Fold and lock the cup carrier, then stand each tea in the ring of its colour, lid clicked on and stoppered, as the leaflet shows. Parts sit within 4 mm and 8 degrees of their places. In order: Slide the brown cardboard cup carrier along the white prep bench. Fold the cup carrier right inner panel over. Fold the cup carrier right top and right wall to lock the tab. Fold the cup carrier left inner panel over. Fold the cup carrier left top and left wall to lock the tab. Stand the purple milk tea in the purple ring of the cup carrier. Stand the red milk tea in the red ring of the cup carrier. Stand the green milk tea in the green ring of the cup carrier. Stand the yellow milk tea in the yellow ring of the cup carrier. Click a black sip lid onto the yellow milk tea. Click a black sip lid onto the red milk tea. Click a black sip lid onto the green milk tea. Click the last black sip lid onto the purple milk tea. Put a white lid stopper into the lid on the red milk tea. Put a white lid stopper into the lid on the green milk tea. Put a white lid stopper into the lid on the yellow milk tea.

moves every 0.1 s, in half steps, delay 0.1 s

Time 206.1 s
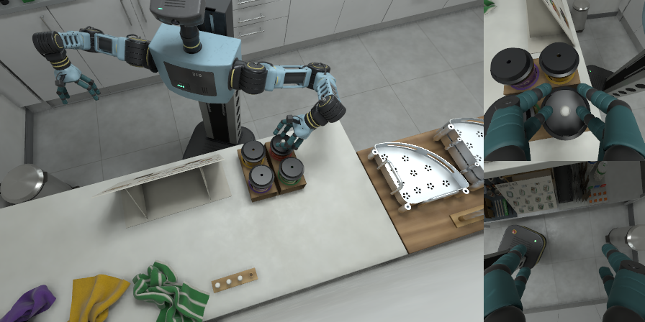C567 R335728421504596473401501487103t519440631i519560632m481560631r481440631e331726493 L528732373436577493489500599034t519525631i519475631m481475631r481525631e568729443

L450478386502470498500
L439494358500466498500
L434508340498466498500
L434518334498466500500
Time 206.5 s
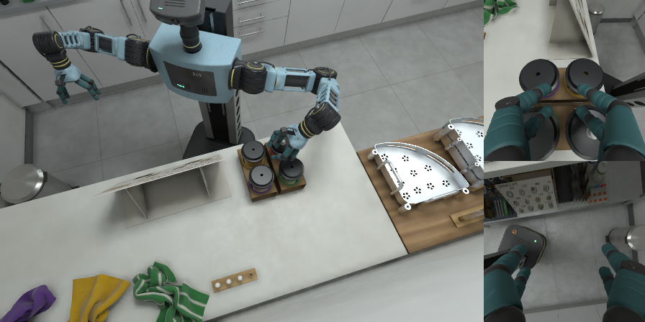C567 R335728421504596473401500487103t519440631i519560632m481560631r481440631e331726493 L521729356439578485475499597034t519525631i519475631m481475631r481525631e571723431

L435524332496466501500
L435528330496466501500
L437530330494466501500
L439532329494466503500
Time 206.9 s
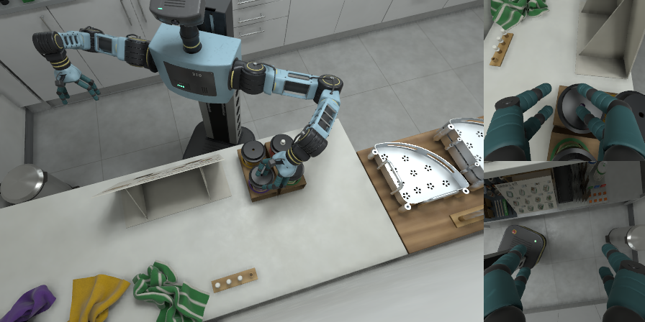C567 R335728421504596473401500487103t519440631i519560632m481560631r481440631e331726493 L511732330442578476459498591034t519525631i519475631m481475631r481525631e571714413

L441534329494466503500
L443536329495464505500
L445536328493464505500e429472386
L445538328491464506500e417476385
